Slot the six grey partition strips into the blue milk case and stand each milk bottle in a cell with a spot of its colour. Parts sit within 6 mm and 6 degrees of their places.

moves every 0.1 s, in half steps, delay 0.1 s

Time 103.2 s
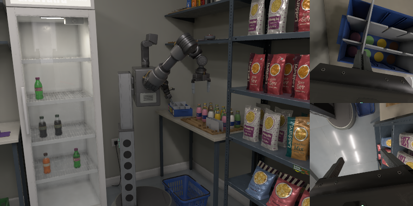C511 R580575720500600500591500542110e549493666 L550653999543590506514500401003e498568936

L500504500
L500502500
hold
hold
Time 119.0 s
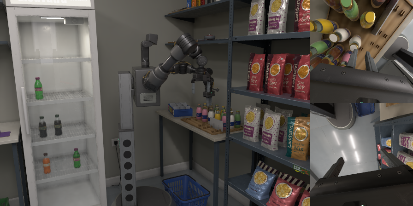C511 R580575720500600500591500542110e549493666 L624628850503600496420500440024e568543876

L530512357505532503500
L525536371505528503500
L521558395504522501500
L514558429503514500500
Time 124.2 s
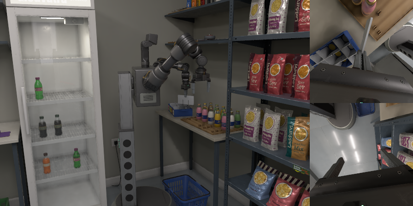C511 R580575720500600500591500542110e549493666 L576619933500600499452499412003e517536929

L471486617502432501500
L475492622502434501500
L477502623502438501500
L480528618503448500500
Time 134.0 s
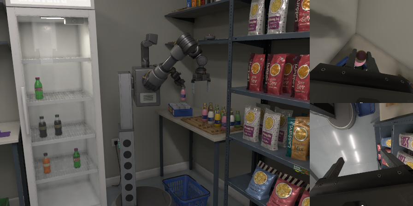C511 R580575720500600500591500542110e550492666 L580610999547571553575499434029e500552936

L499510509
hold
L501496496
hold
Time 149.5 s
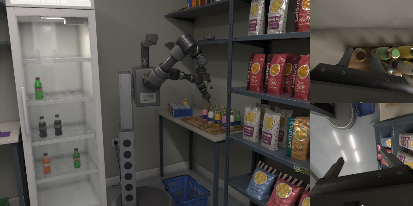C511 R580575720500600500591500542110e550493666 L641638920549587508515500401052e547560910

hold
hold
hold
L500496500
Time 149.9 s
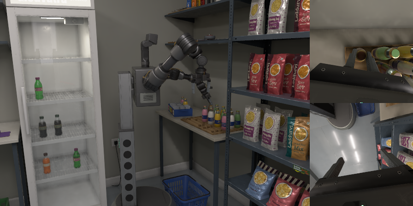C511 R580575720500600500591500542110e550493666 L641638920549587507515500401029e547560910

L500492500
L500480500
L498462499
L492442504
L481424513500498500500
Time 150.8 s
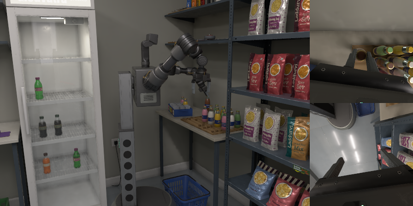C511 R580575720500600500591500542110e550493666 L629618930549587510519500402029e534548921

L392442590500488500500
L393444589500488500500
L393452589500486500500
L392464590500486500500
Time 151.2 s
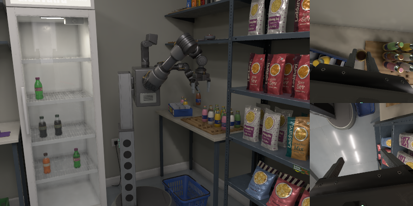C511 R580575720500600500591500542110e549493666 L608608948548587514528500404029e514544931

L394486587500488500500
L402512580500490500500
L422530565500492500500
L451532541500494500500
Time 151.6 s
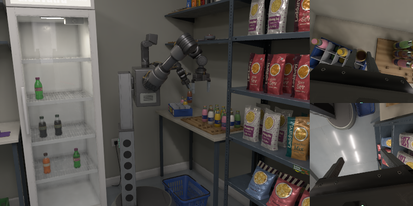C511 R580575720500600500591500542110e549493666 L589609964547587517535500406029e498547936

L477522518
L492508504
hold
hold
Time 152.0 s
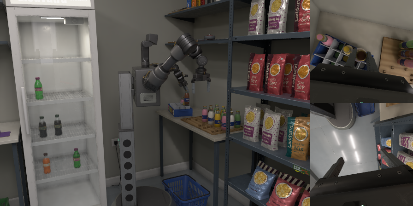C511 R580575720500600500591500542110e549493666 L587612966546587518536500407029e496549937

hold
hold
hold
L498506499
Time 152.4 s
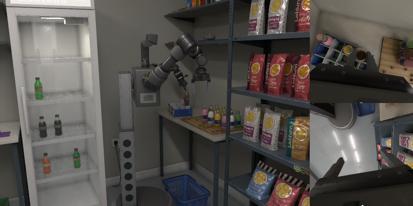C511 R580575720500600500591500542110e549493666 L586612966546587518536500407029e496549937

L498516499
L498528499
L498534499
L498540499
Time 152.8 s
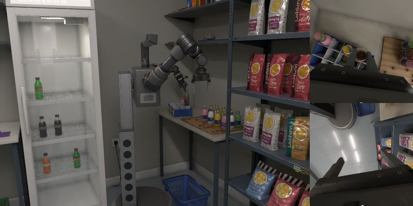C511 R580575720500600500591500542110e549493666 L586617966547587518536500407029e496550937

L498544499
L500554497e506512499
L498564499e504514501
L498564499e510518500
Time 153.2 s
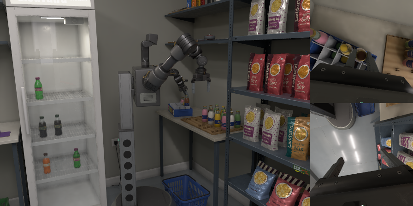C511 R580575720500600500591500542110e550493666 L587628966547587518536500407029e496553937

L498554499e508516499
L500536497e508510499
L497522498
hold
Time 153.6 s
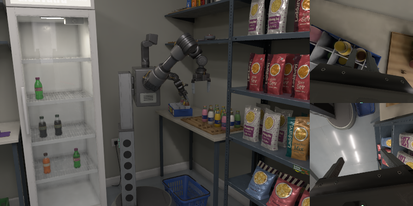C511 R580575720500600500591500542110e550493666 L587637966546587518536500407029e498556937

L498500499
hold
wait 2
L498498499501500498523
hold
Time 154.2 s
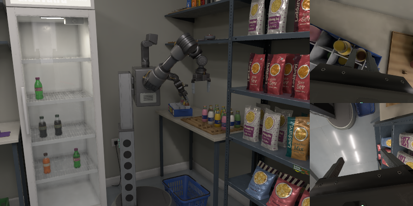C511 R580575720500600500591500542110e550493666 L586638966546587518536500407029e498556937

hold
hold
hold
hold
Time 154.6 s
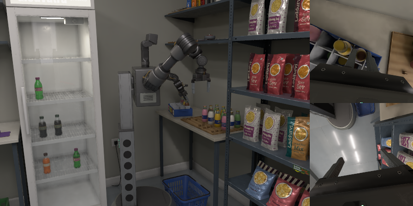C511 R580575720500600500591500542110e550493666 L586638966547586518536500407034e498556937

hold
hold
L500492500
L500478500
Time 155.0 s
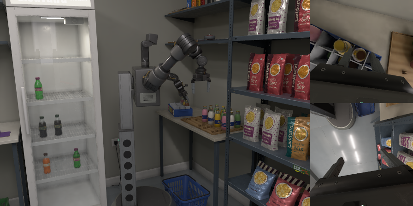C511 R580575720500600500591500542110e550493666 L586637966547586518536500407052e498556937

L509452491
L521426478500504500500
L543416452500508500500
L569428424499512502500
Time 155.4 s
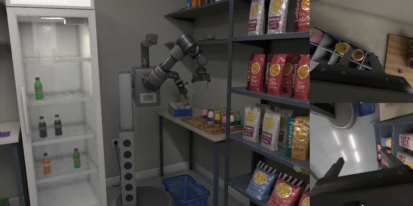C511 R580575720500600500591500542110e550493666 L589627964548586517534500406052e498552937

L584456398499514502500
L589480381500518500500e575478477
L579500375500518500500
L570506370500518500500
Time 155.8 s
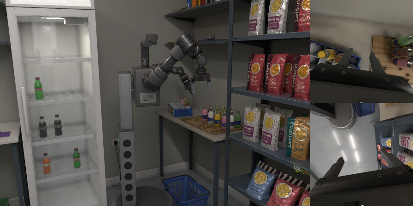C511 R580575720500600500591500542110e550493666 L605619944549586512525500403052e512548933

L559510365500518500500
L548514363500518500500
L539518358500518500500
L531518355500520500500e560502467
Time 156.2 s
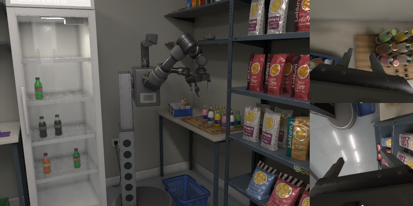C511 R580575720500600500591500542110e550493666 L616622918550587507513500401052e525548927

L519518362500518500500e556498466
L510516372500516500500e550498467
L503516395498512499500
L500514427498508499500
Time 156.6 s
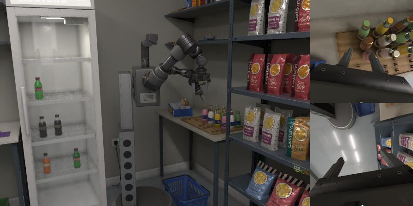C511 R580575720500600500591500542110e550493666 L619625891550587501501501400052e535549920

L499512460499506502500
L499504484
hold
hold
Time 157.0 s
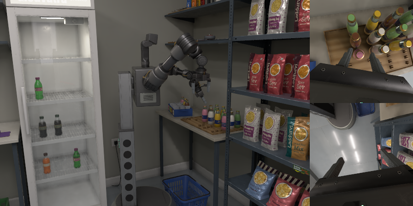C511 R580575720500600500591500542110e550493666 L619627884550587499498500400052e537549919

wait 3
L500500503
hold
L499500502
hold
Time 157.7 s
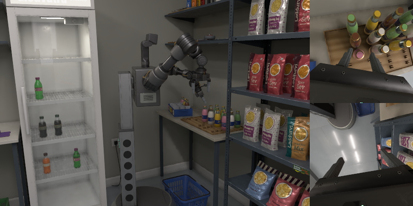C511 R580575720500600500591500542110e550493666 L619627884550587499498500400052e537549919

hold
L500510500
L500522500
L500542500
L500552500
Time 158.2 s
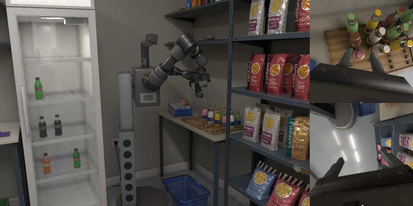C511 R580575720500600500591500542110e550493666 L619630884550587499498500400052e537552919

L500548500
L500534500
L498516499
hold
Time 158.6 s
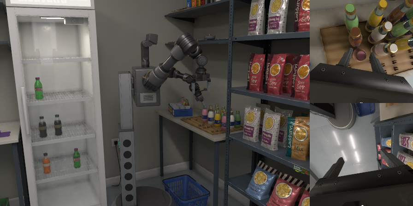C511 R580575720500600500591500542110e550493666 L619638884549587499498500400052e538556918

hold
hold
hold
L500500500500500500467
hold
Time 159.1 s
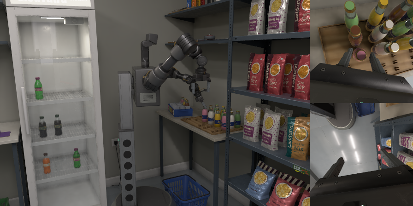C511 R580575720500600500591500542110e550493666 L619638884550587499498500400052e538556919

hold
hold
hold
hold
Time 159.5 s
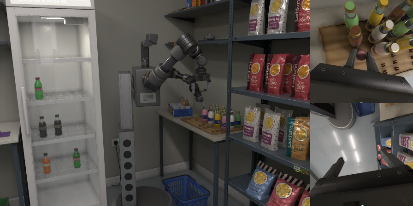C511 R580575720500600500591500542110e550493666 L619638884550587499498500400029e538556919

L500496500
L500492500
L500480500
L501462498
L497442505500498497500
L489424519500494497500e481458513
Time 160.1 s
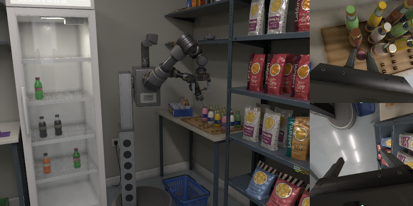C511 R580575720500600500591500542110e550493666 L619633884550587499498500400029e537553919

L477418550501490498500e464452523
L464424582500482500500e444458534
L453434609500478500500e426470543
L446440621500474500500
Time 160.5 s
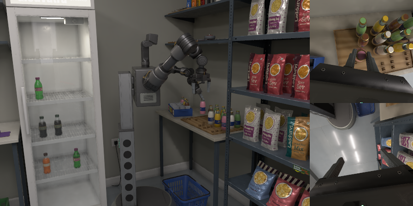C511 R580575720500600500591500542110e549493666 L613618898549587504509500400029e527545925

L445442626500474500500
L445442626500472500500
L447442624501474498500
L445442626501472498500
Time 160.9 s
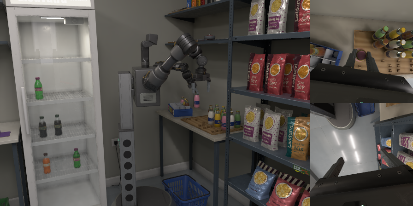C511 R580575720500600500591500542110e549493666 L602607923548587513527500404029e512543932

L444444627500472500500e437492519
L443452629500472500500e446488513
L444462632501472498500
L441472632501472498500
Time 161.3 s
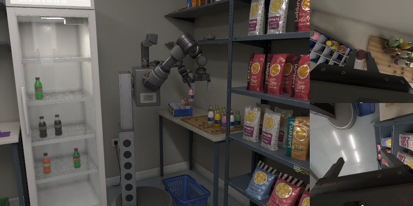C511 R580575720500600500591500542110e549493666 L591598948545587521544500410029e501541935

L440480634500470500500
L441490632500470500500
L441498635502470501500
L440500637502470501500
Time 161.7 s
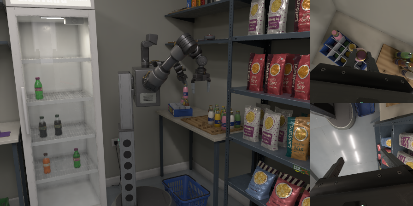C511 R580575720500600500591500542110e549493666 L580596974539587529561499421029e495543936

L441510632502472501500
L442528628503472500500
L447550617503474500500
L455564598502478501500
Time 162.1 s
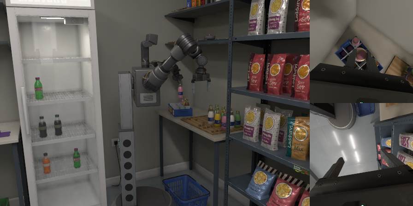C511 R580575720500600500591500542110e549493666 L568602999533587536575499433029e498544936

L467560575502484501500
L480546549502490501500
L491526523
L497508508
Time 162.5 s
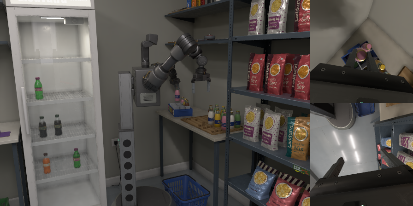C511 R580575720500600500591500542110e549493666 L564612999530587539580500440029e505548935

hold
hold
hold
L501498498
hold
